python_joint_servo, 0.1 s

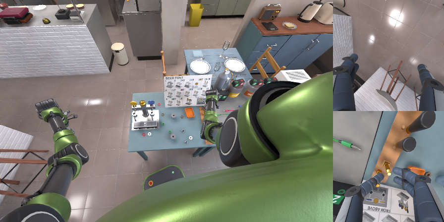R joints 40 20 58 -26 -55 -127, 467 -577 893, -1 12 -99, -14 98 12, 20, tips 0 -19 145, 12 18 147, -12 18 147. L joints 18 36 57 -13 -103 -16, 688 442 1044, 45 16 -88, -89 4 -45, 126, tips 0 75 145, 12 -74 147, -12 -74 147. Torso joints 830. Base. Head -23 60. Camera 96 -27 1819, 46 -20 -87, -40 -92 0
right.servo_j([0.695, 0.343, 1.020, -0.458, -0.956, -2.208])
right.gripper.move(0.020)
right.move_thumb(0.000, -0.019, 0.145)
right.move_index(0.012, 0.018, 0.147)
right.move_middle(-0.012, 0.018, 0.147)
left.servo_j([0.310, 0.632, 0.997, -0.220, -1.798, -0.284])
left.gripper.move(0.126)
left.move_thumb(0.000, 0.075, 0.145)
left.move_index(0.012, -0.074, 0.147)
left.move_middle(-0.012, -0.074, 0.147)
torso.move(0.830)
base.move(0.000, 0.000, 0.000)
head.move(-0.409, 1.047)

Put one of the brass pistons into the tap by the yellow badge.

right.servo_j([0.694, 0.373, 0.902, -0.490, -0.878, -2.156])
left.servo_j([0.310, 0.632, 0.996, -0.220, -1.798, -0.284])
